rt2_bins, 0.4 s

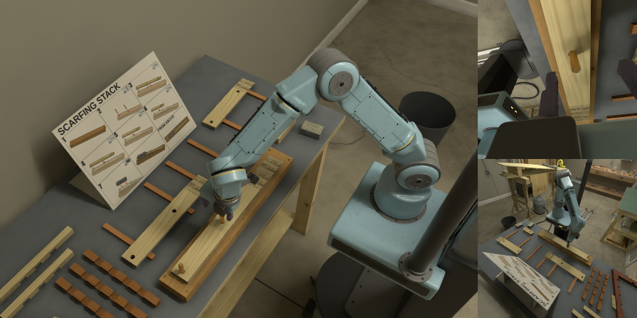R 420 376 119, 1 0 -100, 100 0 1, 67. Base. Camera 27 914 1167, 35 -53 -77, -83 -55 0

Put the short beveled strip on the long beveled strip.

0 186 152 146 128 128 128 16 128 128 128
